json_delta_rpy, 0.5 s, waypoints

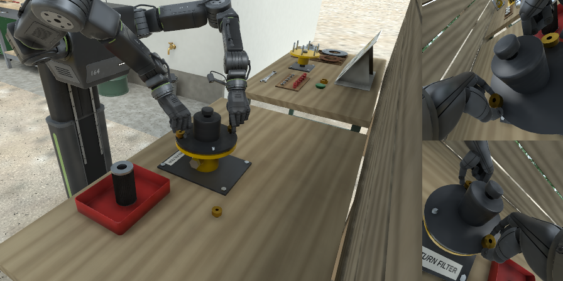R 451 -54 138, -1 0 -100, 99 -11 -1, 17, tips 13 19 104, 13 60 105, 6 38 52, -8 36 47, -18 36 43. L 566 63 135, -1 2 -100, -59 81 2, 17, tips 12 -20 104, 12 -61 105, 6 -38 53, -8 -35 47, -18 -35 43. Base. Camera 906 -681 572, -42 75 -51, 86 51 4

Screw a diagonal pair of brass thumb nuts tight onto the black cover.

{"right": {"position": {"x": -2.0, "y": -0.8, "z": -1.2}, "rotation": {"roll": 0.5, "pitch": 0.0, "yaw": 58.5}, "grip": 0.20, "thumb": {"thumb_x": -1.0, "thumb_y": 2.1, "thumb_z": -0.1}, "index": {"index_x": 0.2, "index_y": -0.4, "index_z": -0.1}, "middle": {"middle_x": -1.0, "middle_y": -1.0, "middle_z": 10.1}, "ring": {"ring_x": -0.8, "ring_y": -2.3, "ring_z": 8.1}, "little": {"little_x": 0.9, "little_y": -2.6, "little_z": 7.1}}, "left": {"position": {"x": -2.1, "y": -0.3, "z": 0.9}, "rotation": {"roll": -1.2, "pitch": -0.3, "yaw": 58.1}, "grip": 0.23, "thumb": {"thumb_x": 1.3, "thumb_y": -0.8, "thumb_z": 0.0}, "index": {"index_x": 0.6, "index_y": -1.2, "index_z": 0.1}, "middle": {"middle_x": -1.0, "middle_y": 0.7, "middle_z": 9.4}, "ring": {"ring_x": 0.1, "ring_y": 1.8, "ring_z": 7.2}, "little": {"little_x": 1.0, "little_y": 2.1, "little_z": 6.3}}, "base": {"forward": 0.0, "left": -0.1, "turn_left": 0.0}}
